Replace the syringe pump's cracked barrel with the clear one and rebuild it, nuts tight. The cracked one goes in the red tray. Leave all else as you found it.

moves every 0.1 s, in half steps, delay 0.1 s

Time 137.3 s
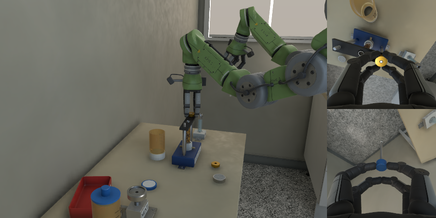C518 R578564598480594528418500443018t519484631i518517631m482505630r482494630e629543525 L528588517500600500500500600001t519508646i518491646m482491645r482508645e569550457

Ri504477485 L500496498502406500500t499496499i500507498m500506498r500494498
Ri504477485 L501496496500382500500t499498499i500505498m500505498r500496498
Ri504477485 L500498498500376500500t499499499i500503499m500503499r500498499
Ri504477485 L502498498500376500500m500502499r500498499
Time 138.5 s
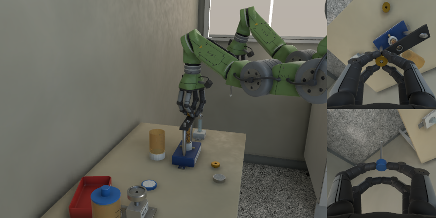C518 R578564598480594528418500443018t519484631i518517631m482505630r482494630e629543525 L528588517500600500429500430003t519509647i518490646m482489647r482510646e571541454

Ri504477485 L500498498500376500500i500500501
Ri504477485 L500498498500378500500e500486500
Ri504477485 L501498496502378500500t500499499
Ri504477485 L501498496502376500500
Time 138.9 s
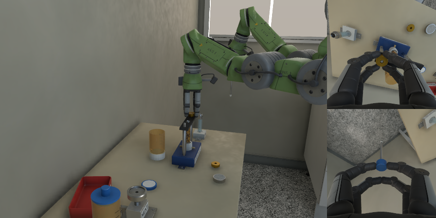C518 R578564598480594528418500443018t519484631i518517631m482505630r482494630e629543525 L527588517500600499510499401004t519510647i518490646m482489646r482510646e571536454

Ri504477485 L503498497500376500500
Ri504477485 L502498498500378500500
Ri504477485 L502498498500378500500t499498499i500502498m500503499r500498499
Ri504477485 L502498498502378500500t499497499i500504498m500505499r500496499e498486500
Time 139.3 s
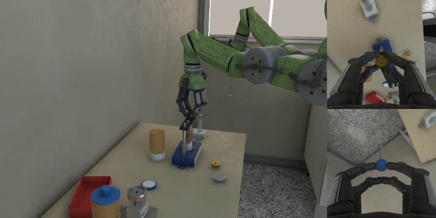C518 R578564598480594528418500443018t519484631i518517631m482505630r482494630e629543525 L527587517500600500584500446004t519510646i518490647m482488646r482510646e571532453

Ri504477485 L500498498502378500500t500496499i500505498m500506498r500495499e498498500
Ri504477485 L500498498500376500500t500494498i500508497m500508497r500492497e498500502
Ri504477485 L500498498500384500500t500496498i500506498m500506498r500494498e497500503
Ri504477485 L500498498500426500500t500499499i500501499m500501499r500499499
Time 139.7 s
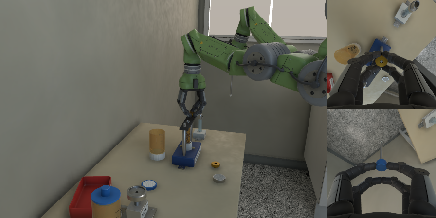C518 R578564598480594528418500443018t519484631i518517631m482505630r482494630e629544525 L528587517500600500595500531002t519509646i518491646m482490646r482509646e571530453

Ri504477485 L500498498500470500500t500502500i500499500m500499500r500501500
Ri504477485 Lt500502500i500498500m500498500r500502500
Ri504477485 Lt499503500i500497500m500498500r500503500
Ri504477485 Lt499503500i500497500m500497500r500504500
